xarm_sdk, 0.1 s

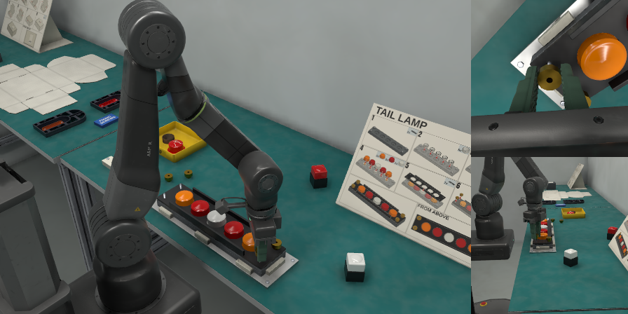R 308 -186 70, 0 0 -100, 61 79 0, 24. Base. Camera -335 -735 902, 60 58 -55, 69 -73 -2
arm.set_servo_cartesian([308.0, -185.8, 69.5, 179.8, 0.0, 142.4])
arm.set_gripper_position(186)
base.move(0.0, 0.0, 0.0)

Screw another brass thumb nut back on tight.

arm.set_servo_cartesian([307.5, -186.0, 64.1, 179.8, 0.0, 142.4])
arm.set_gripper_position(0)
base.move(0.0, 0.1, 0.0)
